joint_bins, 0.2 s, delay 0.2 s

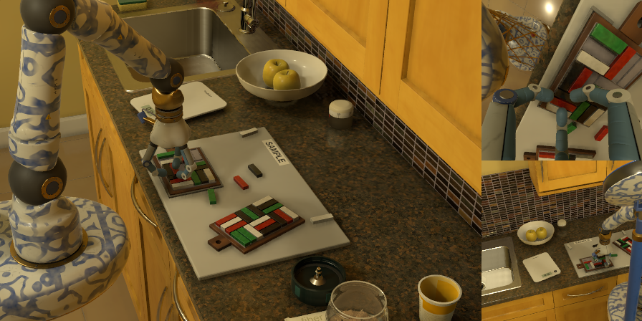R joints -24 6 -4 131 0 43 21, 360 115 38, 0 0 -100, 100 -1 0, 28, tips 0 -22 133, 19 11 132, -19 11 133. Torso joints 525. Base. Camera 12 -1372 1056, 27 79 -54, 94 -33 -1

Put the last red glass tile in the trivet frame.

130 134 124 119 130 131 150 50 128 128 128 128 128 128 128 128 128 128 128 128 128
